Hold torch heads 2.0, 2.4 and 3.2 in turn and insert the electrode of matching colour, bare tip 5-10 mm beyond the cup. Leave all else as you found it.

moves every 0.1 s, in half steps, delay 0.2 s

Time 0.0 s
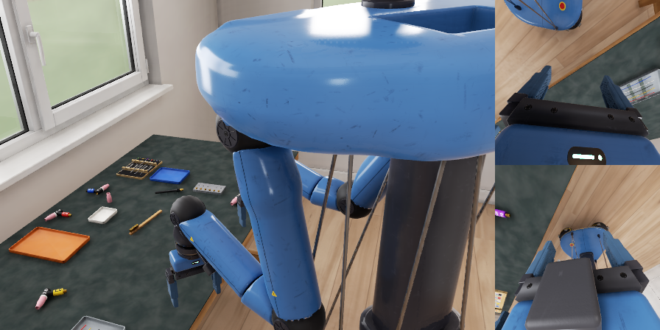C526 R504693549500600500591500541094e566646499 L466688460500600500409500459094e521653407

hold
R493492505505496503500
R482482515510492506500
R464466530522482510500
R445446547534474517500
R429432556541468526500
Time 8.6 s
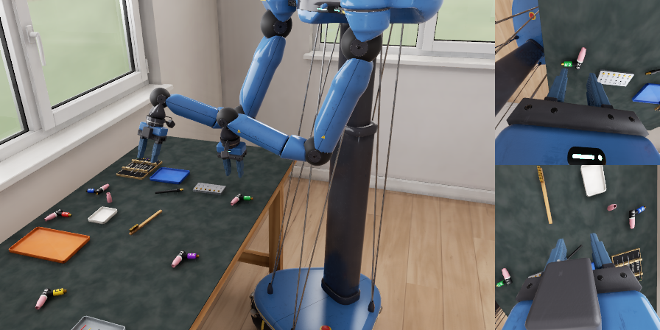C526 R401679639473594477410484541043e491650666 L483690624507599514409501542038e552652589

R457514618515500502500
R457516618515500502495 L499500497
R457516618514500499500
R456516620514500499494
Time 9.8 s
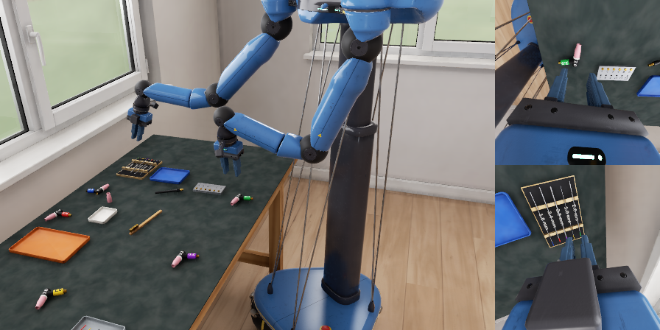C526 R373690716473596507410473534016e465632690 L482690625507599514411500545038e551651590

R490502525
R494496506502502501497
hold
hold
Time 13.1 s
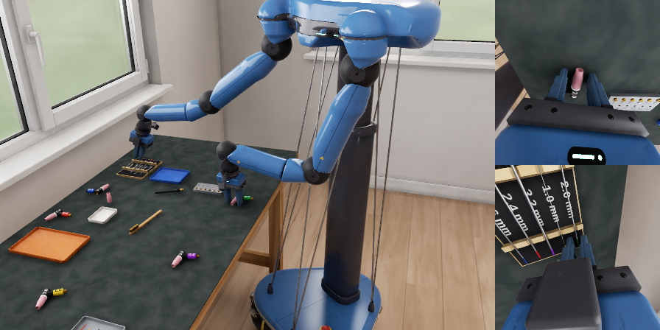C526 R370719724472596510410471532013e460644693 L483722625507599515411500546038e554671589

hold
hold
hold
hold
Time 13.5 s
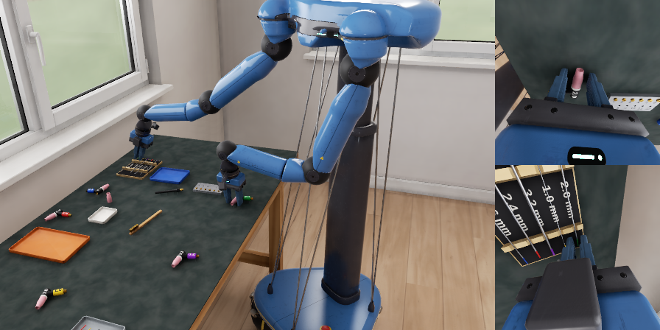C526 R370719724472596510410471532009e460644693 L483722625507599515411500546038e554671589

hold
hold
hold
hold
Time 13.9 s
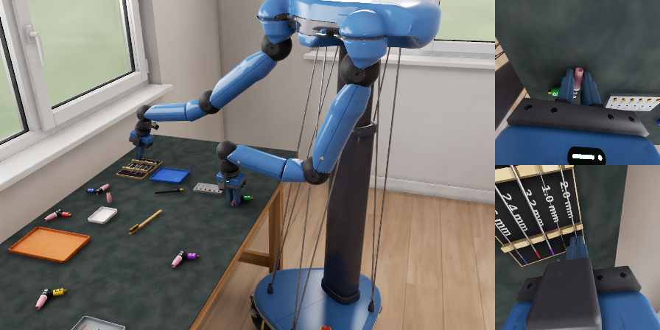C526 R370719724472596510410471532001e460644694 L483722625507599515411500546018e554671589

hold
R503498499 L500498500
R501486498 L500484500
R502474492500498500500 L500466496500496500500
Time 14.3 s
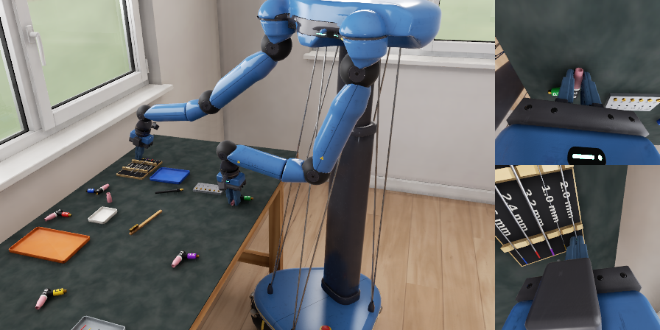C526 R370719724472596510410471532001e460644693 L483722625507599515411500546017e554671589

R511464474500492500500 L501452478500484500500
R520462449499486497500 L503450455500470500500
R529472418500476496500 L506462422500448500500
R539486393499470495500 L507480391499426497500
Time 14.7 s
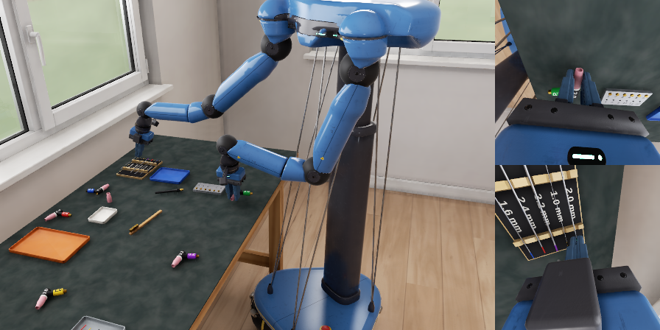C526 R372712718473596508408472527001e465650690 L483712620505599515406499535017e555671587

R546496381500466493500 L507492375499416497500
R545500378500464493500 L507496368500412500500
R544500380500464493500 L507496368498410499500
R546500381500464493500 L507496368498410499500
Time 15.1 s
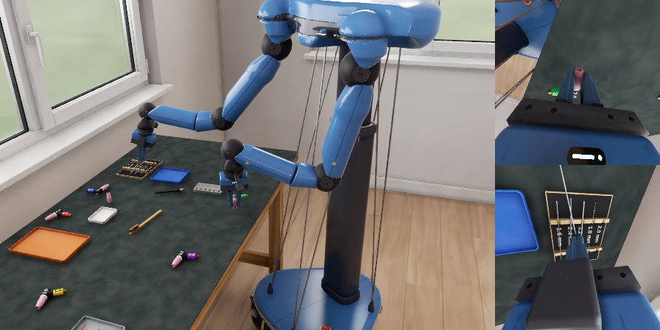C526 R381710693476597502403476504001e474659680 L485709594496599516403500475017e564674580

R547500379500464493500 L508496366498410499500
R545500378500464493500 L507496368498412499500
R545500378500464493500 L506498381498420499500
R546500381501466494500 L503498403497434501500
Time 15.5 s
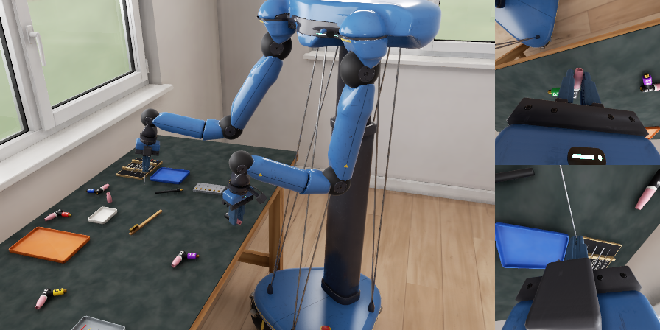C526 R392710668481598496405481477001e482664671 L487709565488599510441501420017e568674576

R546500381501466494500 L496498440497458501500
R546498381502464492500 L491498472498478499500
R545498383502464492500 L490498490
R544498384503466495500 L491500499
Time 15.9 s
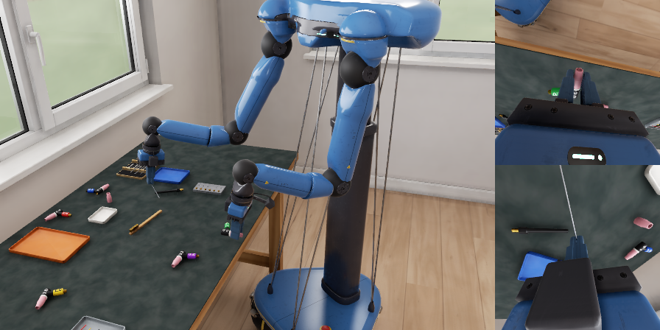C526 R402710641487599494413486452001e486666663 L486708551485599504472500404017e567674574

R545498383503466495500 L496500502
R545498383503464495500
R546498384503464495500
R546498384503466495500
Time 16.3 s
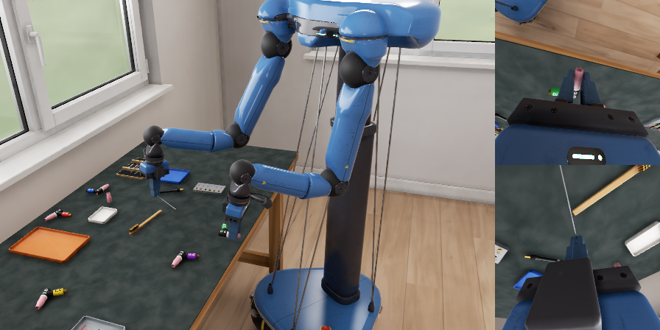C526 R412710615493600494428491431001e487665653 L485708551485599504472500404017e566674574

R544498384505466496500
R544498384505464496500
R544498384505466496500
R544498387504466498500
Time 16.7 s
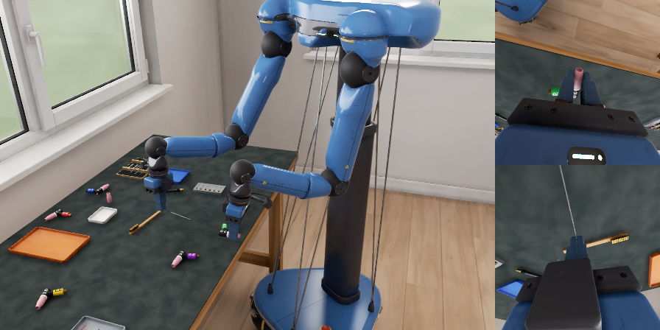C526 R422710590497600497449496414001e486660641 L485708551485599504472500404017e566674574

R544496403504470498500
R541496422502478497500
R534498448501488498500
R529500473500494500500
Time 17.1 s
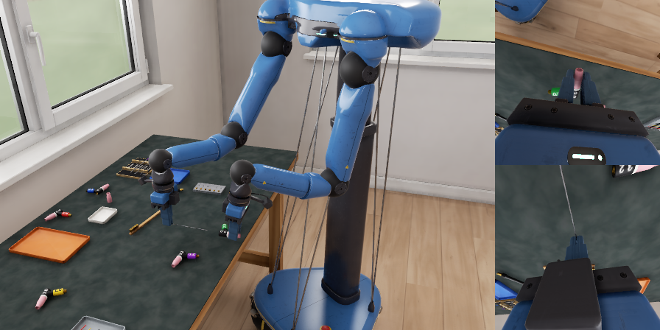C526 R431709568500600501469500405001e485653627 L485708550485599504472500404017e566674574

R522500490
R514498496
hold
hold
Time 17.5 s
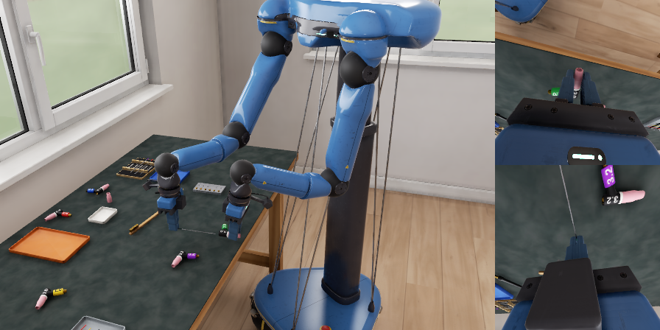C526 R436709564500600501472501404001e487653626 L485708551485599504472500404017e566674574

R500500500
hold
R502500501
R504498500
R509496501
R514496499
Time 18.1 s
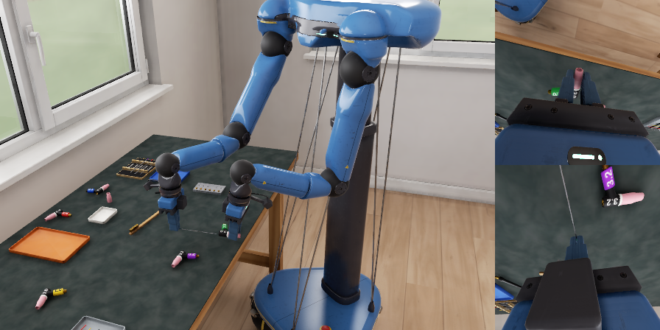C526 R437709564500600501472500404001e487653626 L485708551485599504472500404017e566674574

R520496498
R521498496
R519500495
R514498496
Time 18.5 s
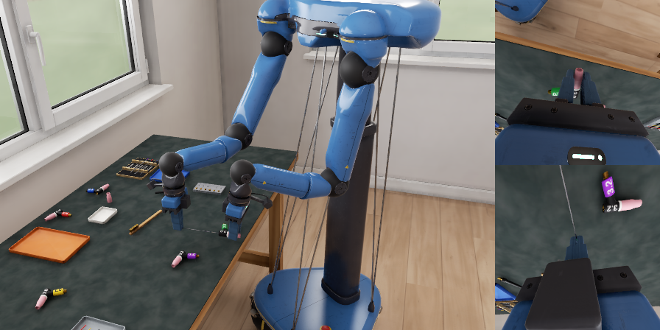C526 R440709564500600501472500404001e490655626 L485708551485599504472500404017e566674574

R510498499
R505500499
R505500499
hold
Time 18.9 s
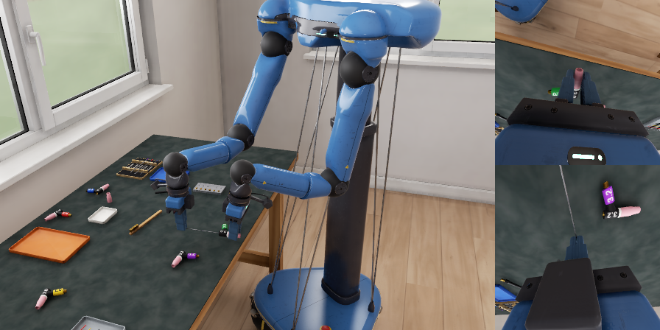C526 R443709563500600501472500404001e491655626 L485708551485599504472500404017e566674574

hold
hold
R504500498500498500500
R512500495
R523498492
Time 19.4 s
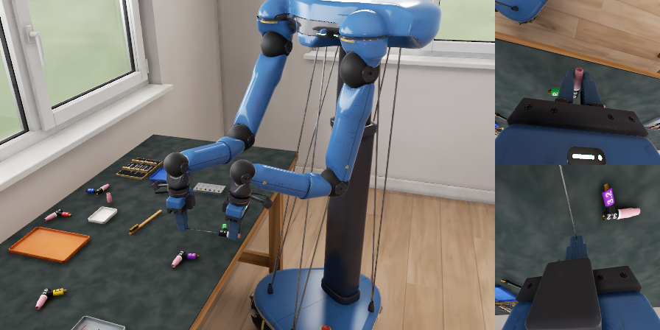C526 R443709563500600501472500404001e491656626 L485708551485599504472500404017e566674574

R531498490
R537498489500498500500
R539498488
R538500490
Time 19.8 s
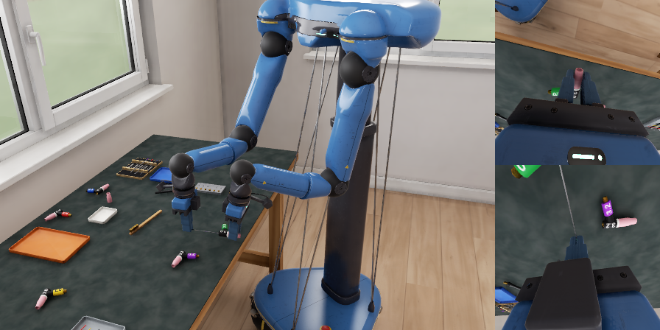C526 R449708561500600501473500404001e494657626 L485708551485599504472500404017e566674574

R533500491
R522500494
R512500495
R505500499
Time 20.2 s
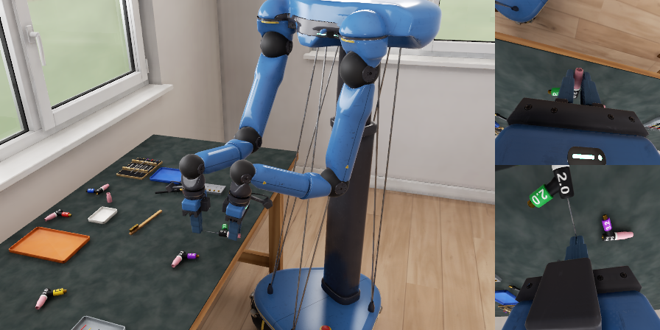C526 R456708559500600501473500404001e498658626 L485708551485599504472500404017e566674574

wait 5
R502498501
hold
hold
hold
hold
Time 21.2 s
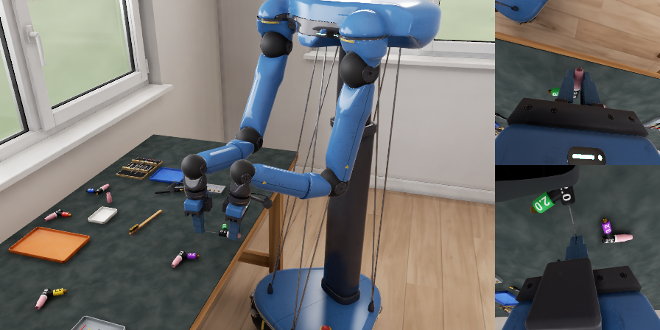C526 R457708559500600501473500404001e498659626 L485708551485599504472500404017e566674574

R500500500500500500513
hold
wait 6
R483498506
R462498517500502500500 L501498503
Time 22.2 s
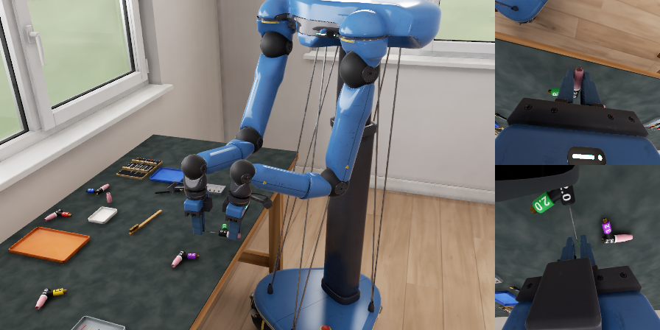C526 R457708559500600501473500404014e498658626 L485708551485599504472500404017e566674574

R444500541500508500500 L499498513500508500500
R434500566500516500500 L497500529500520500500
R438500591500524500500 L497500549502532501500
R448500611500532500500 L498500571502544501500
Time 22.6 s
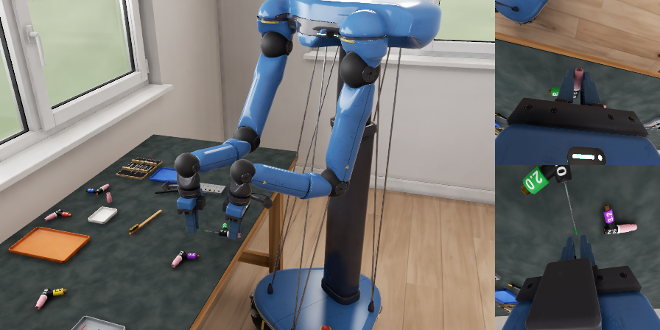C526 R448708565500600501469501405014e494659630 L485708552486599505468500405017e566674574

R454500619500536500500 L498502591500560500500
R456500620500536500500 L498502607500572500500
R455500622502536501500 L497502618502578501500
R455502622502538501500 L496502623502582501500
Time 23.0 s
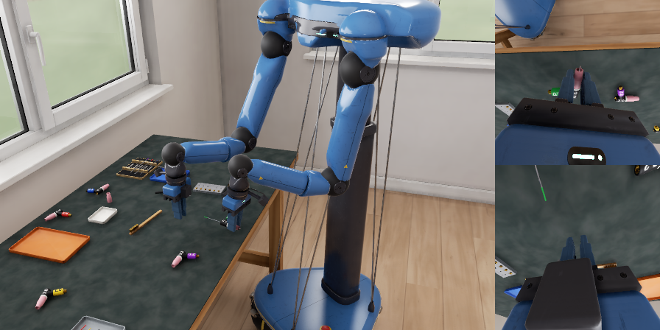C526 R436708589500600500447500415014e494665644 L485709569489599510435500424017e566674577

R454502619500538500500 L495502624502586501500
R456500620500536500500 L498502624502586501500
R456500620502536501500 L498504619501582498500
R455500622502536501500 L498508612501576498500
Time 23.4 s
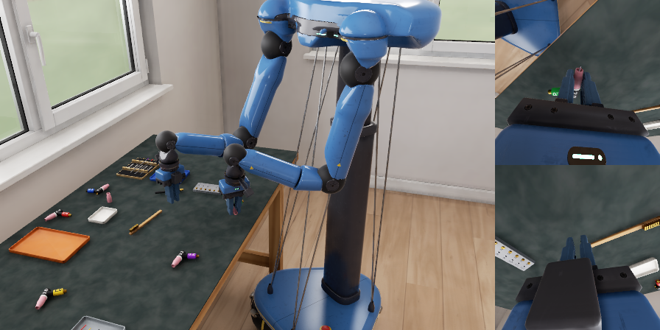C526 R426709615500600500425500434014e494668655 L484710596496599515402500478017e561673581

R453500621502536501500 L496516595502564501500
R454500619502536501500 L496526574502550501500
R454500619502536501500 L498530552502536501500
R454500619500536500500 L499530534502524501500
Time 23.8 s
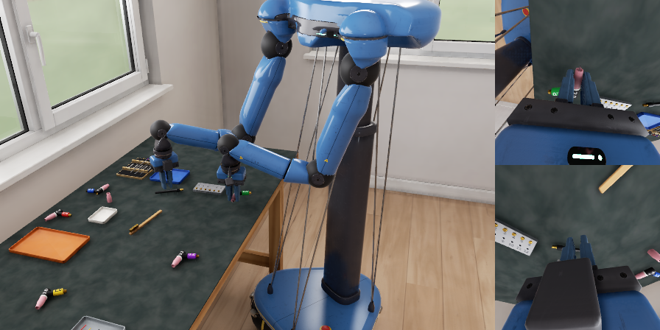C526 R416709642500600500410500457014e491668663 L483713618505599514405500531017e554671588

R454498619500538500500 L499528518502512501500
R454498619502538501500 L500526504
R456500620502536501500 L500518500
R455500622502536501500 L501510498501500498520
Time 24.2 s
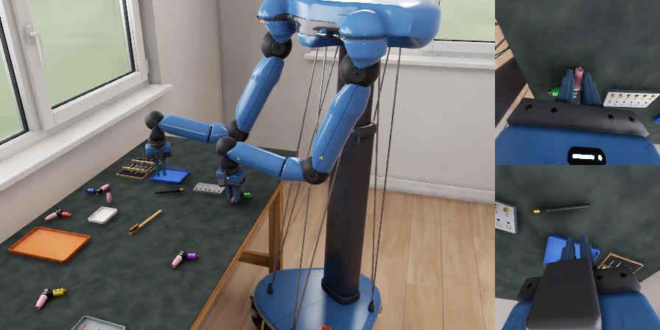C526 R406709668500600500401500484014e483665672 L483720625507599514411500545017e553670589

R453498621502536501500
R454498619502536501500 L500500500
R455500615502534501500
R458500605500532500500
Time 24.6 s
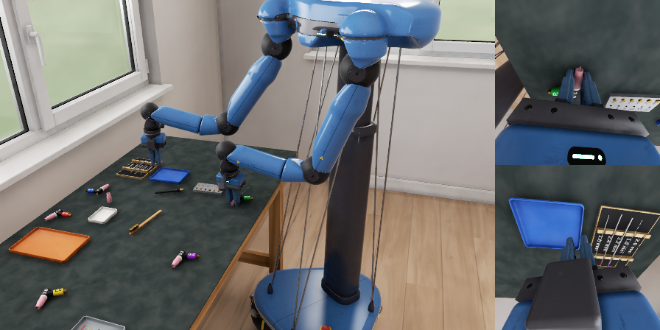C526 R396709695500600500401500511014e473658682 L483722625508599515411500545017e553670589

R470498580500526500500
R480496551502516501500
R490498525
R496498507502502501500
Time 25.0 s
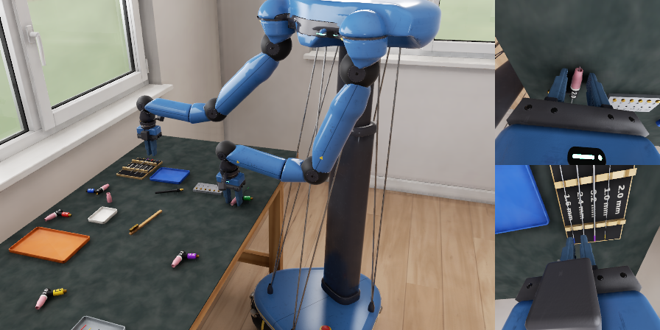C526 R388709715500600500405501532014e464648692 L483722625508599515411500545037e553670589

hold
R499498497
hold
hold
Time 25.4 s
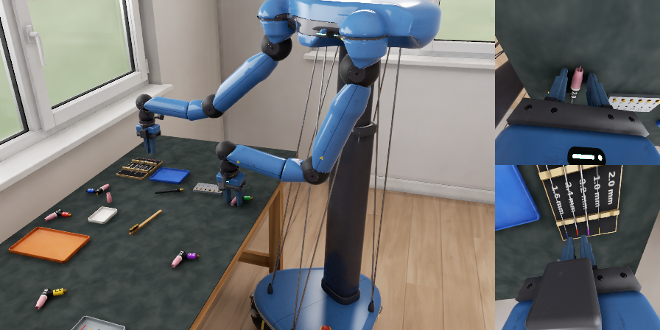C526 R387709717500600500406500534014e463648692 L483722625508599515411500545037e553670589

L500486500
L500470500
L500456500
L500450500
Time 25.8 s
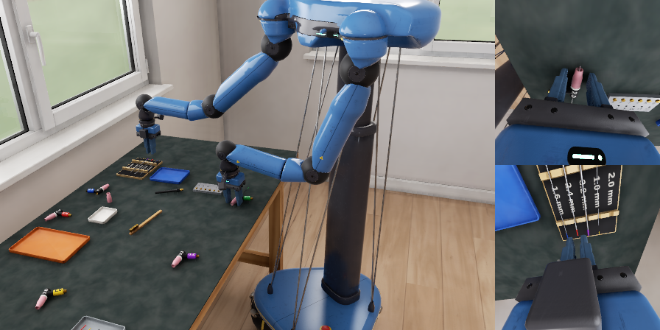C526 R387709717500600501406500534014e463648692 L483720625507599515411500545037e553670589

L500454500
L500466500
L500482500
hold
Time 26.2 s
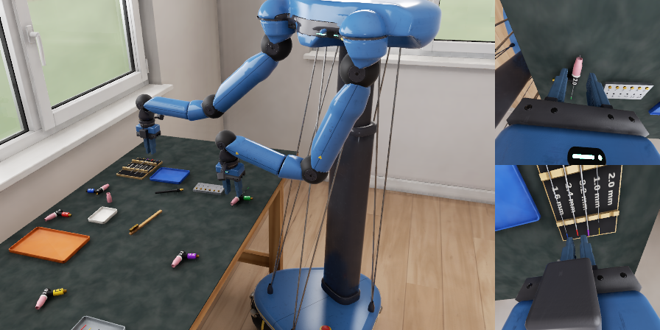C526 R387709717500600501406500534014e463648692 L483710625507599515411500545037e551670590

hold
hold
R500512500
R500528500
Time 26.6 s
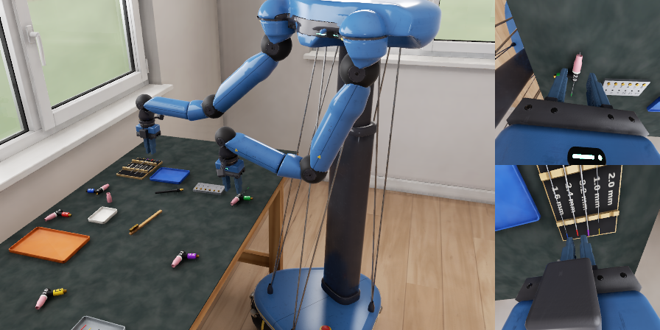C526 R387709717500600501406500534014e463648692 L483709625508599515411500545037e551670590

R500538500
R500542500
R500532500
R500518500
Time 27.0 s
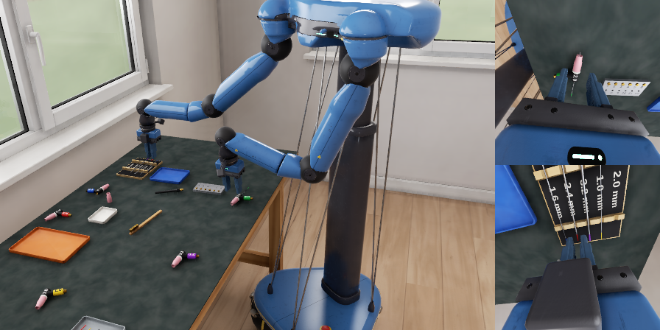C526 R387717717500600500406500534014e462647692 L483709625508599515411500545037e551670590

R500508500
hold
hold
R500498500499500502486
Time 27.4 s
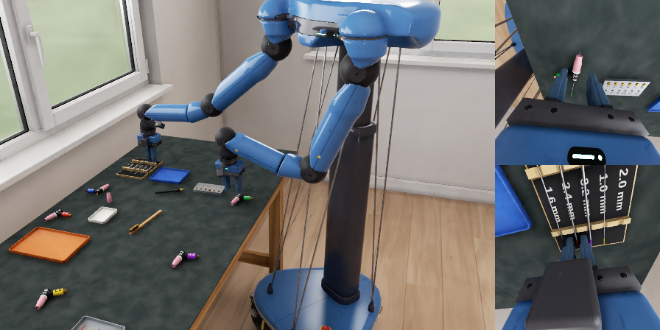C526 R387720717500600501406500534014e462646692 L483709625508599515411500545037e551670590

hold
hold
hold
hold
hold
